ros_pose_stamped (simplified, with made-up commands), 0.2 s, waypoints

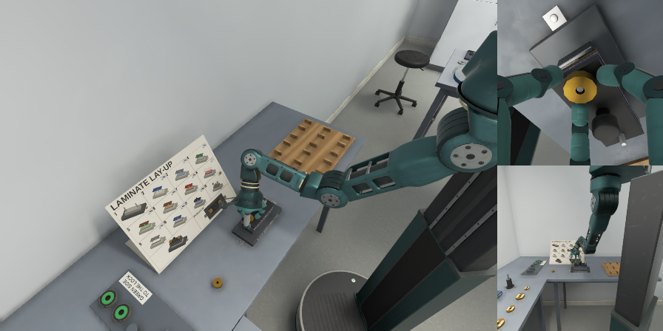R 506 -174 79, 0 0 -100, -25 -97 0, 38, tips 0 -27 152, 23 14 152, -23 14 153. Base. Camera 547 386 934, -5 -69 -72, -100 8 -1
pose: {position: {x: 0.5059, y: -0.1744, z: 0.0789}, orientation: {x: -0.992, y: 0.125, z: 0.001, w: 0.001}}
gripper: {position: 0.0377}
thumb: {thumb_x: 0.0000, thumb_y: -0.0272, thumb_z: 0.1522}
index: {index_x: 0.0234, index_y: 0.0135, index_z: 0.1523}
middle: {middle_x: -0.0235, middle_y: 0.0135, middle_z: 0.1528}
base: {forward: 0.0000, left: 0.0000, turn_left: 0.000}

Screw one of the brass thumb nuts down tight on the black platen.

pose: {position: {x: 0.5055, y: -0.1746, z: 0.0793}, orientation: {x: -0.992, y: 0.128, z: 0.002, w: 0.001}}
gripper: {position: 0.0337}
thumb: {thumb_x: 0.0000, thumb_y: -0.0247, thumb_z: 0.1522}
index: {index_x: 0.0209, index_y: 0.0120, index_z: 0.1523}
middle: {middle_x: -0.0200, middle_y: 0.0115, middle_z: 0.1518}
base: {forward: -0.0001, left: 0.0000, turn_left: 0.000}
